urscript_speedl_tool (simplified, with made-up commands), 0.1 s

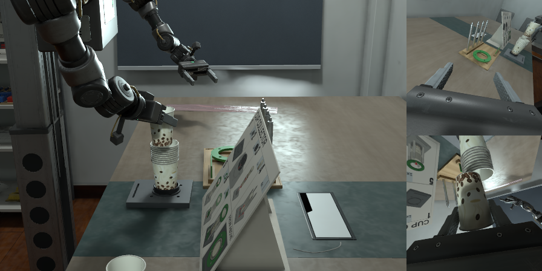R -111 386 1238, 45 50 74, -85 0 52, 60. L -3 431 1882, 43 31 -85, -89 -2 -46, 88. Base. Camera 625, 0 33 94, 100 1 0

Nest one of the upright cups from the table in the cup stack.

right: speedl(in_tool([-0.049, 0.041, 0.084, -0.33, 0.04, -0.11]), a=5)
right: rq_move(117)
left: speedl(in_tool([0.000, 0.000, 0.000, 0.00, 0.00, 0.00]), a=5)
left: rq_move(51)
set_base([0.000, 0.000, 0.00])
